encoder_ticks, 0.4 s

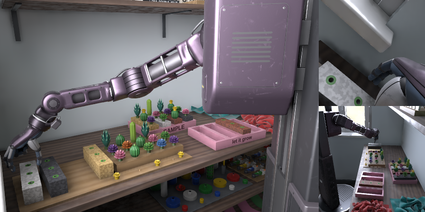R joints 58 23 -65 59 65 -47 -8, 634 -80 867, 0 0 -100, 80 60 1, 55, tips 13 5 105, 20 73 105, 6 73 105, -9 34 56, -18 33 50. Torso joints 717. Base. Camera 142 566 1227, 13 -96 -26, -99 -13 -2
2713,2309,1313,2714,2783,1508,1952,55,13,5,105,20,73,105,6,73,105,-9,34,56,-18,33,50,717,0,0,2048

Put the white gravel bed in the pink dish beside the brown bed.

2698,2284,1317,2655,2802,1534,1901,56,12,6,105,20,73,105,6,73,105,-9,33,55,-18,33,49,717,0,0,2048
